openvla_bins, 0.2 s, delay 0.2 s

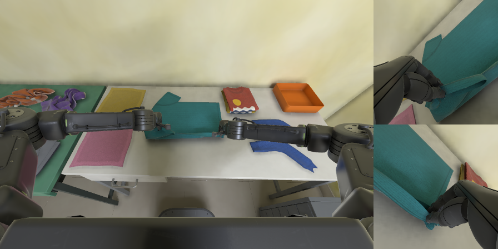R 176 45 719, 0 59 81, 3 -81 59, 0, tips 14 33 106, 19 44 106, 5 43 106, -11 38 103, -23 40 92. L -128 11 656, 0 59 81, -2 81 -59, 0, tips 13 -34 106, 18 -45 106, 2 -41 107, -11 -38 103, -23 -40 92. Base. Head 0 54. Camera 1431, 0 -58 -81

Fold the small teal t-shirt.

129 124 131 128 128 128 0 128 128 128 128 128 128 128 128 128 128 128 128 128 128 128 129 116 142 129 128 128 1 128 128 128 128 128 128 128 128 128 128 128 128 128 128 128 128 128 128 128 128
